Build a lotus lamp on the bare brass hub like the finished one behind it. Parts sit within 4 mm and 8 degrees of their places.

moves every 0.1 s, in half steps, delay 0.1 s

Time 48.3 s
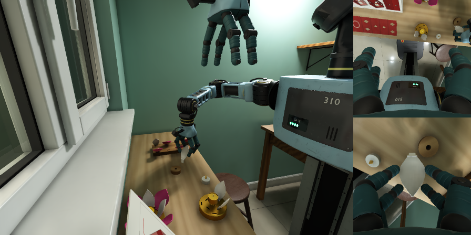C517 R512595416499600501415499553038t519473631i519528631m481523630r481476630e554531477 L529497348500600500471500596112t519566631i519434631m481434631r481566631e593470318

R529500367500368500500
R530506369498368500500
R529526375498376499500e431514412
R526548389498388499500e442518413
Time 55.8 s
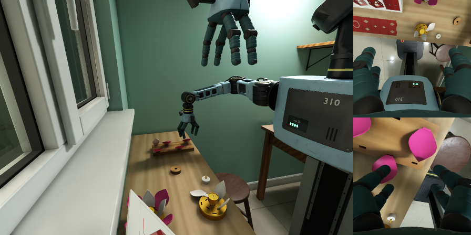C517 R516597478500600499590500545067t519458631i519541631m481541631r481459631e591527491 L529497348500600500471500596112t519566631i519434631m481434631r481566631e593471318

R501498522502526500500
hold
hold
hold
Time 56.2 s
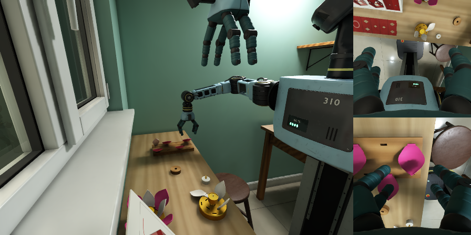C517 R516597485500600499598500522067t519458631i519541631m481541631r481459631e591527491 L529497348500600500471500596112t519566631i519434631m481434631r481566631e593471318

R501516498
R499534496502500501500
R499554496
R501562498
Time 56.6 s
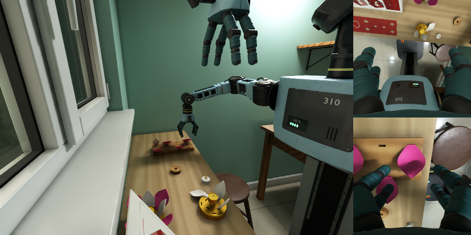C517 R516602485500600500598500522067t519458631i519541631m481541631r481459631e590527491 L529497348500600500471500596112t519566631i519434631m481434631r481566631e593471318

R504556499
R504542499
R502524500
hold
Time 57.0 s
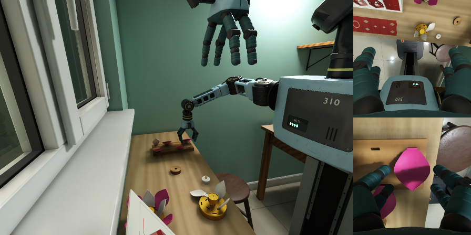C517 R516610485500600500598500522067t519458631i519541631m481541631r481459631e587527490 L529497348500600500471500596112t519566631i519434631m481434631r481566631e593471318

hold
hold
Rt500506500i500494500m500494500r500506500
Rt500512500i500488500m500488500r500512500
Rt500512500i500488500m500488500r500512500
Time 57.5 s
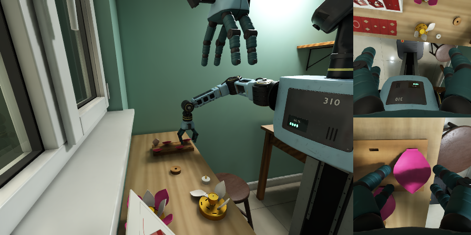C517 R516611485500600500598500522062t519461631i519539631m481539631r481461631e587527490 L529497348500600500471500596112t519566631i519434631m481434631r481566631e593471318

Rt500502500i500496500m500496500r500504500
hold
hold
Rt500504499i500494499m500498499r500502499
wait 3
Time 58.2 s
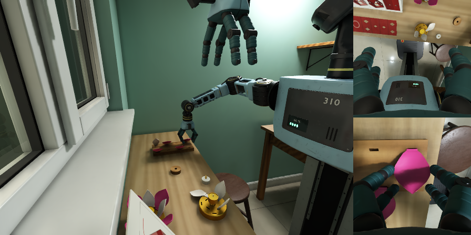C517 R516611485500600500598500522053t519466631i519535631m481530630r481469630e587527490 L529497348500600500471500596112t519566631i519434631m481434631r481566631e593471318

R503478497
R503452497
R503412489500498500500e521500503
R504384474500494500500e525502502
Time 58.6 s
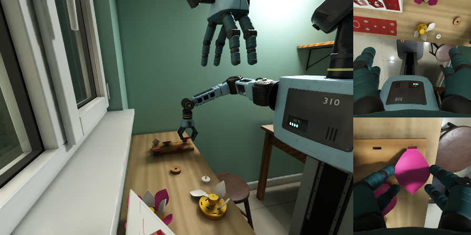C517 R516606485500600500598500522052t519466631i519535631m481530630r481470630e588527491 L528497348500600500471500596112t519566631i519434631m481434631r481566631e593471318

R508378438500482500500
R513392400500472498500
R517428366500460498500
R520464345500454498500
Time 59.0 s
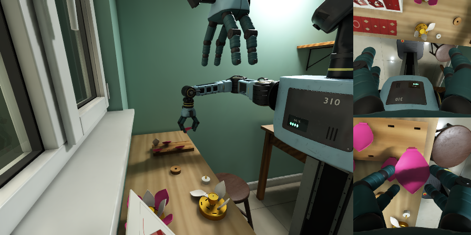C517 R517585470499600501593500536052t519466631i519534631m481530630r481470630e591527491 L529497348500600500471500596112t519566631i519434631m481434631r481566631e593471318

R524488336498452499500
R529496334497452497500
R536498335497450497500
R543500337498450499500
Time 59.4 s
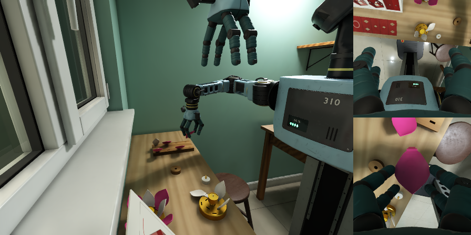C517 R521584442500600501579499561052t519466631i519534631m481530630r481470630e580527489 L529497348500600500471500596112t519566631i519434631m481434631r481566631e593471318

R549500340498450499500
R556500340498452499500
R562500343497452497500e385512442
R567500346497450497500e381510424 Le496504501
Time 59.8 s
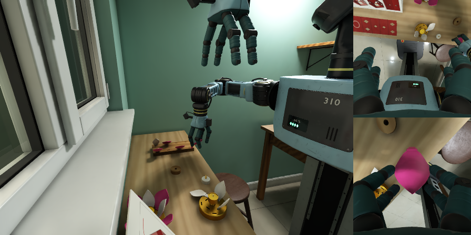C517 R527584418500600501561499579052t519466631i519534631m481530630r481470630e567529485 L529497348500600500471500596112t519566631i519434631m481434631r481566631e593471318

R574500348498450499500e381510408
R581500351498450499500e382508387
R588500353500450498500e387510365
R590506356500452498500e399512350
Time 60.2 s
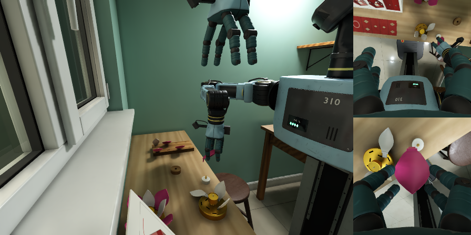C517 R541584389501600501532498595052t519466631i519534631m481530630r481470630e541531464 L529497348500600500471500596112t519566631i519434631m481434631r481566631e593471318

R587528366498454499500e422522348
R578556382498460499500e446534357
R558588418498472499500e471544400
R538606452498484499500
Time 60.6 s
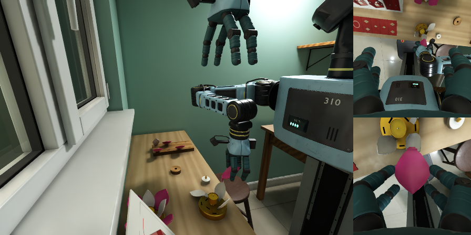C517 R553592368501600502508498600052t519466631i519534631m481530630r481470630e529536440 L529497347500600500471500596112t519566631i519434631m481434631r481566631e593471318

R520594479498492499500
R511566493
R506536499
hold
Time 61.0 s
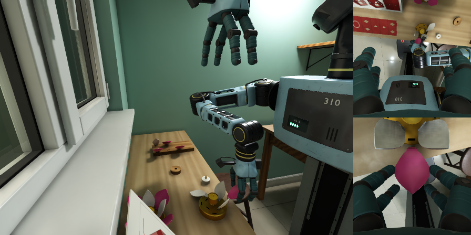C517 R555605366502600501505498600052t519466631i519534631m481530630r481470630e529542436 L529497348500600500471500596112t519566631i519434631m481434631r481566631e593471318

hold
hold
hold
R491502498
R481504498500502498500
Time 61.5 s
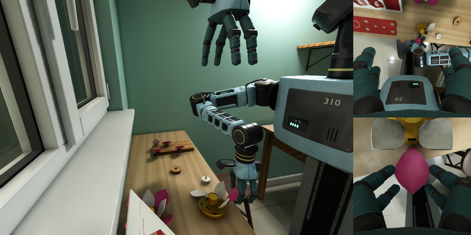C517 R555606365502600501505499600052t519466631i519534631m481530630r481470630e529542436 L529497348500600500471500596112t519566631i519434631m481434631r481566631e593471318

R481504498
R487504499
R496508499
R500512500
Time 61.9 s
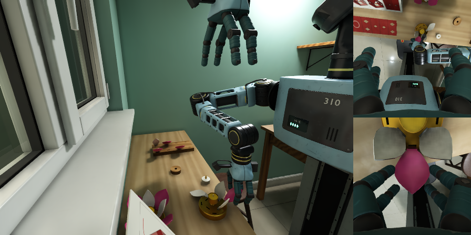C517 R552607365503600501505499600052t519466631i519534631m481530630r481470630e529542437 L529497348500600500471500596112t519566631i519434631m481434631r481566631e593471318

R502516500
R502518500
R500516500
R500512500
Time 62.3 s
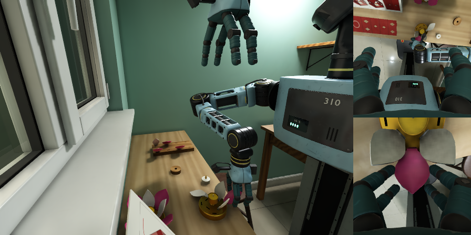C517 R552609365503600501506499600052t519466631i519534631m481530630r481470630e530543437 L529497348500600500471500596112t519566631i519434631m481434631r481566631e593471318

hold
R502504500
hold
hold
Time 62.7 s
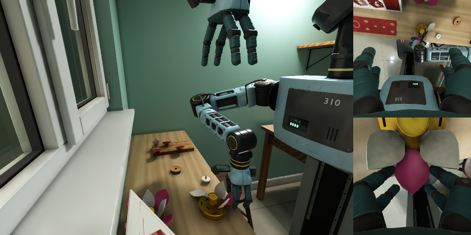C517 R552611365503600501506499600052t519466631i519534631m481530630r481470630e530544437 L529497348500600500471500596112t519566631i519434631m481434631r481566631e593471318

hold
Rt500501500i500498500
Rt500499500i500499500
R502498500t500498500i500502500m500502500r500498500
Rt500496500i500504500m500505500r500495500
Rt500492500i500508500m500511500r500490500
Rm500510501r500491501
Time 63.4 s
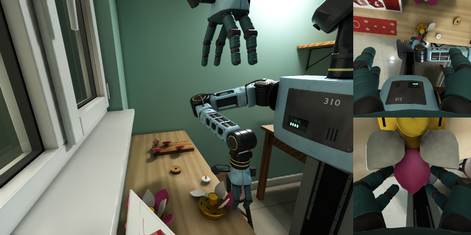C517 R551611365503600501506499600058t519463631i519537631m481532630r481467630e530544437 L529497348500600500471500596112t519566631i519434631m481434631r481566631e593471318

Rt500496500i500504500r500493501
Ri500501500
R502498500
R502496500
R502472500r500499500
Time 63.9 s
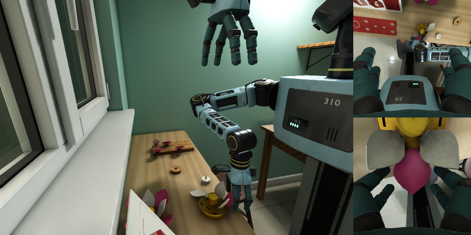C517 R551611365503600501506499600068t519458631i519542631m481541631r481459631e530544438 L529497348500600500471500596112t519566631i519434631m481434631r481566631e593471318

R502434500
R498406500500490500500
R493400504500476502500
R478420512501450504500
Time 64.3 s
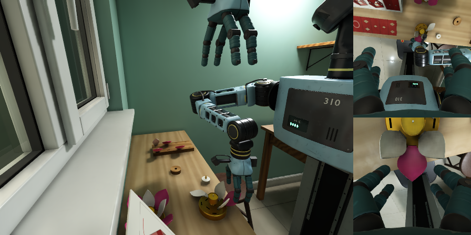C517 R551600366503600501503499600068t519458631i519542631m481541631r481459631e529540438 L529497348500600500471500596112t519566631i519434631m481434631r481566631e593471318

R462452520499418506500
R449480527498390509500
R440494533496376509500
R439498536494368510500e522480565
